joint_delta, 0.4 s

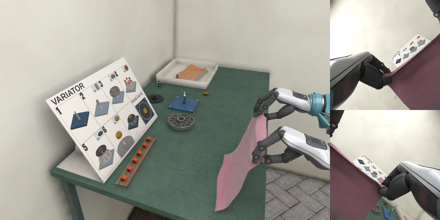R joints 70 25 -50 124 -7 -86 54, 629 -98 201, 73 2 -68, 68 2 73, 0, tips 15 33 124, 18 46 124, 5 45 125. L joints 72 24 -53 125 -10 -92 56, 621 102 201, 73 3 -68, -68 -2 -73, 0, tips 15 -36 123, 25 -46 124, 4 -44 124. Torso joints 160. Base. Camera 668 564 565, 32 -80 -50, -93 -36 0

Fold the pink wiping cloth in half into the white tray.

R612476566406678466425500t501513496i501490496m500496498 L607422565396623426431501t502487496i495509496m501503498
